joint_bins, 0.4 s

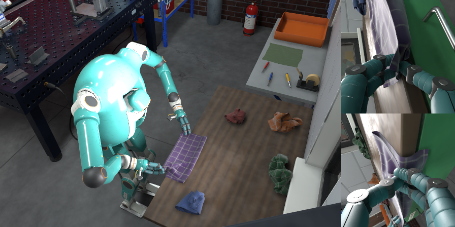R joints 60 62 -122 129 -50 -70 -48, 342 -172 800, 81 40 -42, -45 -2 -89, 0, tips 0 0 141, 12 2 144, -12 4 146. L joints 2 51 -40 121 -163 16 -163, 358 122 791, 64 -64 -42, -30 30 -91, 0, tips 0 9 144, 12 -7 146, -12 -9 146. Torso joints 486. Base. Camera 806 -933 2078, -33 63 -70, 91 42 -4

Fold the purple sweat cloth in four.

116 117 143 133 147 110 137 0 128 114 136 128 139 133 128 140 134 128 128 128 128 128 128 128 0 128 128 128 128 128 128 128 128 128 128 128 128 128
